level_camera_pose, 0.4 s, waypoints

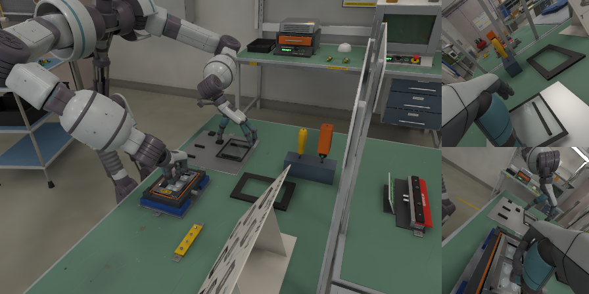R -181 701 940, 5 100 8, 53 -9 84, 0, tips 24 49 133, 28 66 136, 9 56 79. L 41 679 1193, 2 100 -1, -91 2 41, 119, tips 21 17 150, 30 -133 152, 6 -133 153. Base. Camera 1550, -2 51 86, 100 3 0
R455675485505600508553491584000t500500500i500500500m500500500 L510670548502600499409502541119t500500500i500500500m500500500 B500500500

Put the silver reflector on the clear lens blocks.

R455676485505600508553491584000t504521486i505480486 L510670548501600499408501540119 B499500499
